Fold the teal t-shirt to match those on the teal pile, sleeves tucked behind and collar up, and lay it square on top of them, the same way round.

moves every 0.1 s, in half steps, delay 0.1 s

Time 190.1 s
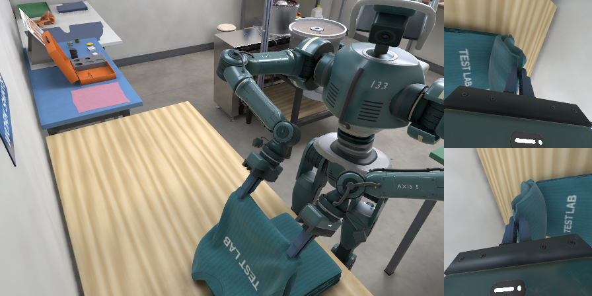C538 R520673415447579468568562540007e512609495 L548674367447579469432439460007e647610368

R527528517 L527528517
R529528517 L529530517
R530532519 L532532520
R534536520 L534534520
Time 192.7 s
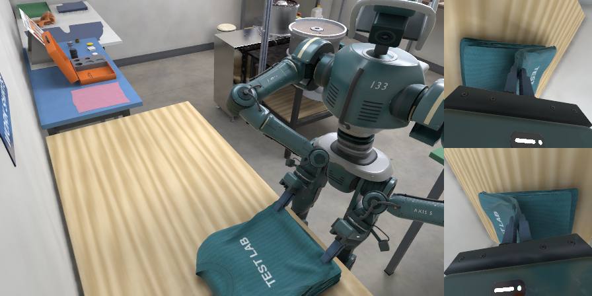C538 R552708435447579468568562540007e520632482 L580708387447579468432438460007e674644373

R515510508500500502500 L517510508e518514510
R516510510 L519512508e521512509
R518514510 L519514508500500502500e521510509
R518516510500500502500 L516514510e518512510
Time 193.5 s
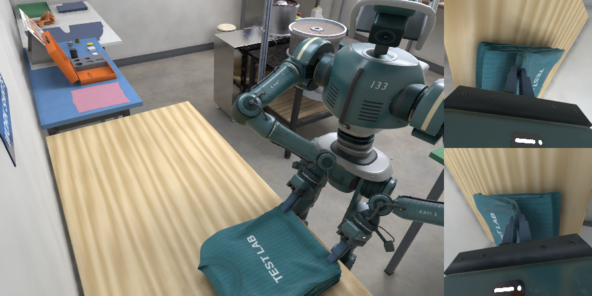C538 R559714439446578468567563539007e525638479 L588714391446578468433437461007e681649377

R514518509 L515518508e514512511
R513516507500500502500 L513516505500500502500e512510511
R509514506 L509514506e510510509
R507514506 L507514504e510512511
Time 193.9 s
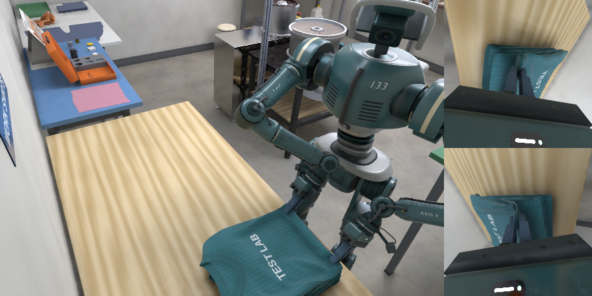C538 R562717441445577468566564539007e527642478 L590718392445577468434436461007e684651379

R505512503 L505512503e508512510
R506510501500500502500 L505510503e506508508
R504506501
L502502500
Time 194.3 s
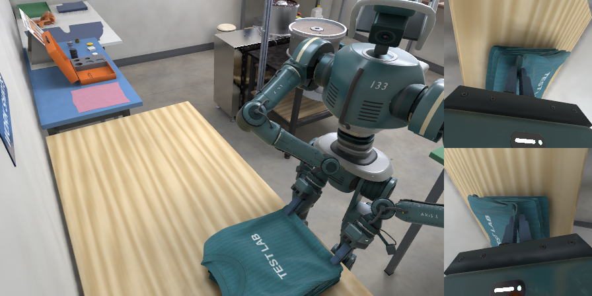C538 R563720441444576467566565539007e529644477 L592720393445577468434436461007e686654381

R500500502
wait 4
R502502500 L502504500
R505506503 L505506503e508508508
R505506503 L505506503e510512511
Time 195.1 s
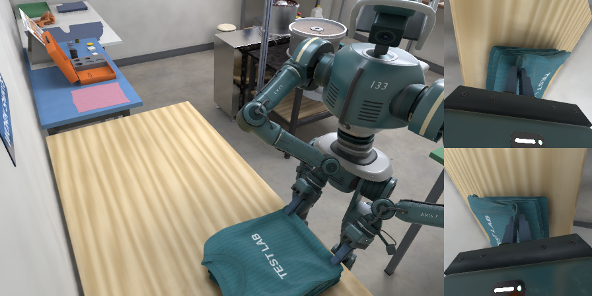C538 R563720441444576467566565539007e529644477 L592721393445577468434436461007e686654381

R503504503 L503504503e508508508
L502504500
R502502500
hold
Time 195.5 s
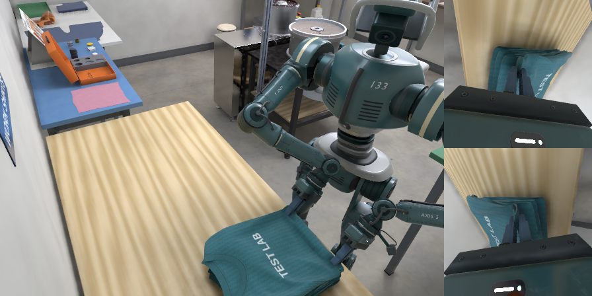C538 R564721442444576467566565539007e530645477 L592722394445577468434436461007e688655383

hold
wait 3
R502500500500500498509 L500498500500500500509
R502498500500500498521 L502498500498500500521e505506505
L502496500e508508508
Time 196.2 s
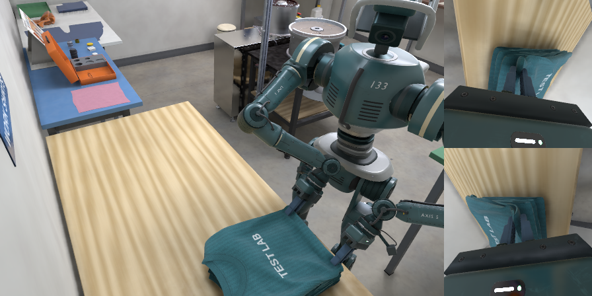C538 R564721442445577467566564539017e530645477 L593722394445577468434436461015e688655383

R500496500500500502508 L501496502500500500511e508506508
R501496502 L501496502e507504506
R505496503 L503496503e509504506
R509496504 L509496504e513502507
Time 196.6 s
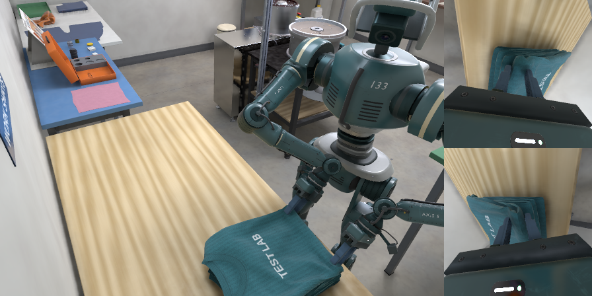C538 R565720442444576467566565539030e530645477 L593721394445577468434436461030e689657385

R513496507500500498504 L513496505500500500504e515498508
R518494510 L518496510e514492503
R523492514503500497500 L523494514503500497500e514486501
R529490517506500493500 L527490517504500493500e513484497
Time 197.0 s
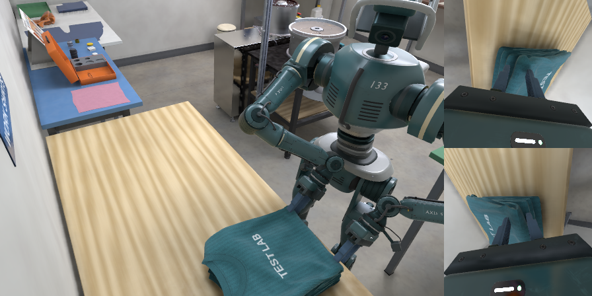C538 R568719444445577467566564539034e531646476 L596720396445577468433436461034e692656386

R529486517507500489506e501492494 L529484515507500489506
R525476514508500483500e492480498 L523476514509500486500
R519468508510502484500 L514470509510502484500
R509478504507502489500 L507480506507502487500
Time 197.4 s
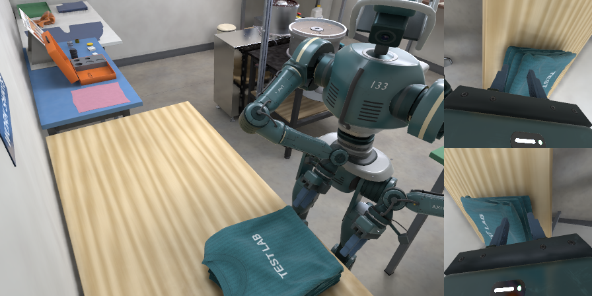C538 R574715447453584472572555542040e531644475 L602715399452583473428445458040e694652385

hold
R500500500500500498500
L500500500
hold
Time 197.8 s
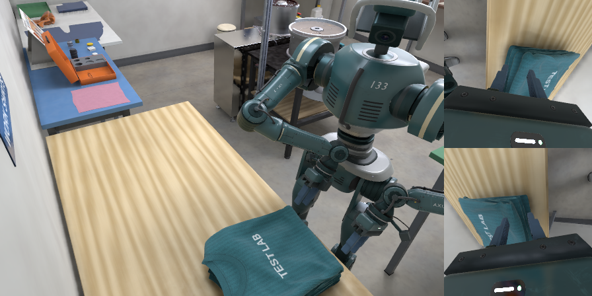C538 R575713448456586474574551543040e529643476 L602714399455586475426449457040e694650383

R498496500500500500504 L500494500500500498504
R495472497504500493500 L493472494504500493500
R487446493509502486506 L486446491507502487507
R480432489510502484500 L478432489508502483500
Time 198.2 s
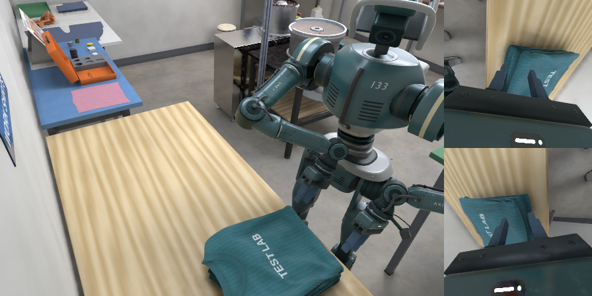C538 R574709447459588476576548544047e527641477 L601710399458588476424452456048e693650383

R478432489508502485504 L475432486508502485504
R473430485507502489500 L471432483507502487500
R471432483504502491504 L469432482504502491504
R468436480504500493500 L465434482504502493500
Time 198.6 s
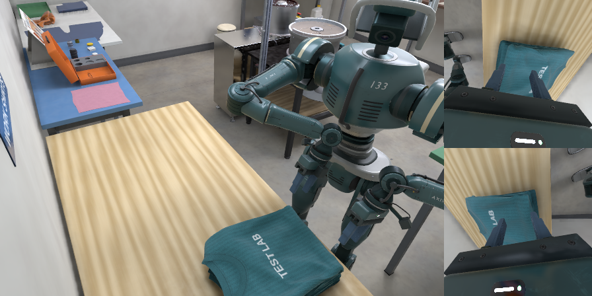C538 R568694445467593482581538545056e519631483 L596695395467593482419462455055e684648378

R466438480503500495504 L464438479503502495504
R465442482 L466442480e455488483
R467446482500502500500 L468446480500500498500e454486485
R469452482500502500500 L467452482e458490488
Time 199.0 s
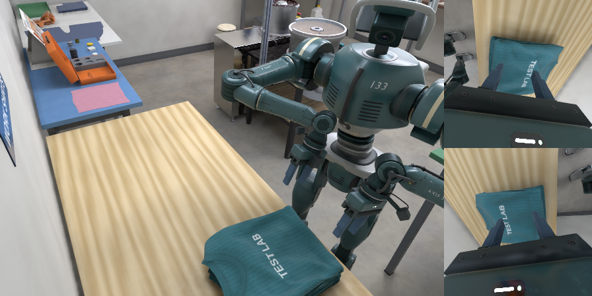C538 R561681440470594483582534545060e515622488 L588681391470594484417466455060e674647374

R473458483 L469458482
R477466486 L475468486
R480472489 L480472487500502502500
R487482493 L488480491
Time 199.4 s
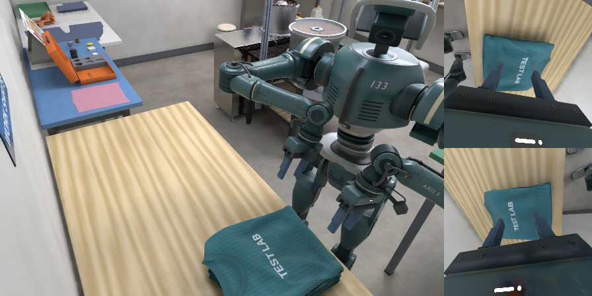C538 R556672437470594484583534544060e513617491 L582673388470594484417466455060e665645372

R493490496 L493488496
R497494497 L494496499
hold
L500500498
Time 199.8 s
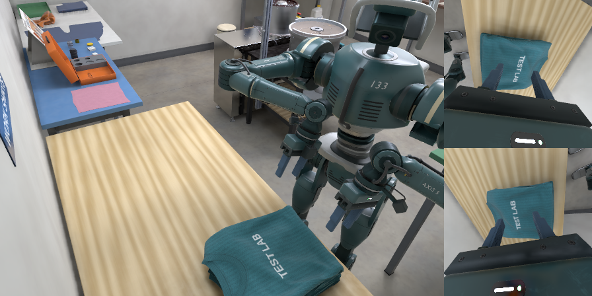C538 R554670436470594484583534544060e512615492 L580671387470594484417466456060e663644372

hold
hold
hold
hold
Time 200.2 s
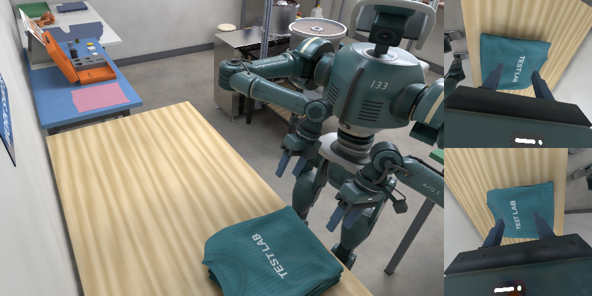C538 R554670436470594484583534544060e512615492 L580671387470594484417466456060e663644372

hold
hold
hold
hold
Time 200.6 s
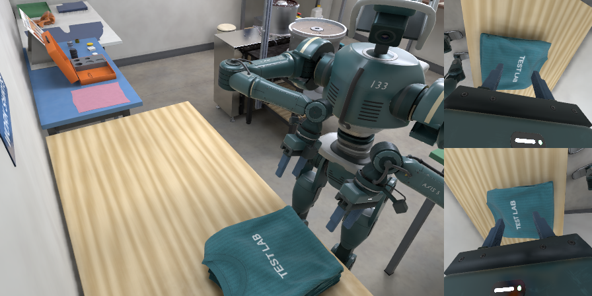C538 R554670436470594484583534544060e512615492 L580671387470594484417466456060e663644372

hold
hold
hold
hold
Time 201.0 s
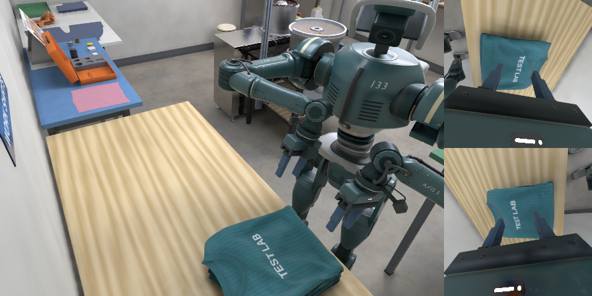C538 R554670436470594484583534544060e512615492 L580671387470594484417466456060e663644372

done
